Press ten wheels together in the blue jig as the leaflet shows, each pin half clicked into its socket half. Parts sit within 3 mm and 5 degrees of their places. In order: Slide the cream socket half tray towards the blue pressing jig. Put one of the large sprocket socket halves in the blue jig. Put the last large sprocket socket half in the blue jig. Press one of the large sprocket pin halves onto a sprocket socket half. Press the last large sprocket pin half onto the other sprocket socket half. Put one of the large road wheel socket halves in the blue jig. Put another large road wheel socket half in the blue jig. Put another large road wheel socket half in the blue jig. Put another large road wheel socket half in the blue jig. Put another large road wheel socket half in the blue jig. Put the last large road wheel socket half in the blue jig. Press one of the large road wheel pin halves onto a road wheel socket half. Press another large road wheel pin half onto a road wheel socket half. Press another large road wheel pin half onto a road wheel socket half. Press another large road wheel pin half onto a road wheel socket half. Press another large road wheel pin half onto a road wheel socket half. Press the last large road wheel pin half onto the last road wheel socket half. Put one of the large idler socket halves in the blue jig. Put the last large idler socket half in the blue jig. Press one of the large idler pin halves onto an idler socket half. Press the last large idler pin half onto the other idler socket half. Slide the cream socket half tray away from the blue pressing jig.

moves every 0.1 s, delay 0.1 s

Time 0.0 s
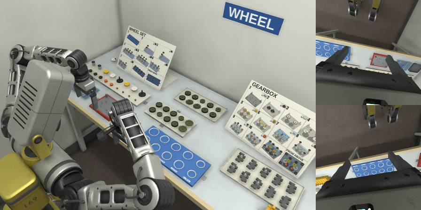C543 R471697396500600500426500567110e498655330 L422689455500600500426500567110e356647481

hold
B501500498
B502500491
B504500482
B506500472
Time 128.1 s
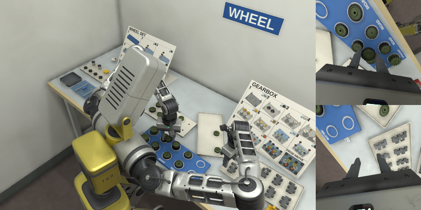C543 R578735409500600500577500563049e565671339 L512743444500600500401500513038e475658501

L496511474
L498515484
L499514494
L500510499
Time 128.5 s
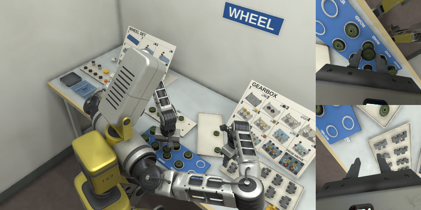C543 R578736409500600500577500563049e565671339 L511748435500600500401500513038e483659493

L500505500
hold
hold
L500503500
L501506500
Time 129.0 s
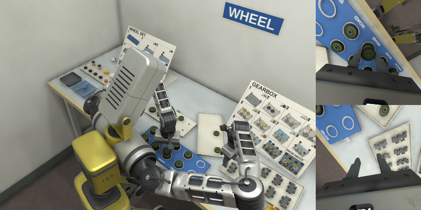C543 R578736409500600500577500563049e565671339 L511750434500600500401500513038e485660492

L501508500
L500508500
L500507500
L500508500
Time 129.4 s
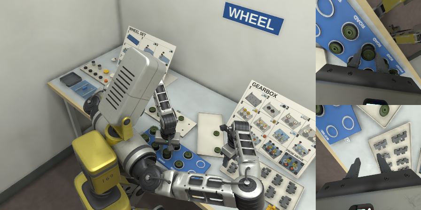C543 R578736409500600500577500563049e565671339 L511753434500600500401500513038e486662492

L500509500
L500510500e504502496
L500509500
L500512500
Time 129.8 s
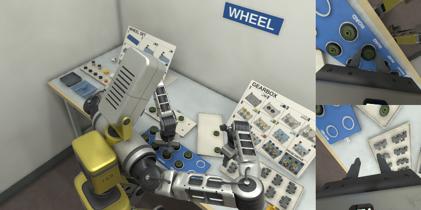C543 R578735409500600500577500563049e565671339 L511755434500600500401500513038e487663491

hold
L500510500
L500503501500500501500
L500495501
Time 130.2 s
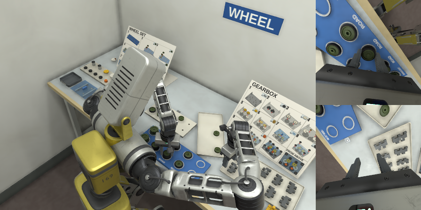C543 R578736409500600500577500563049e565671339 L511756434501600500401500513038e487662491

L500493501
hold
hold
hold
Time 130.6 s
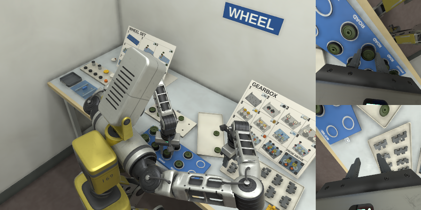C543 R578735409500600500577500563049e565671339 L511754435500600500401500513038e486662491

L500503500
L500506499
L500505499
L500502500
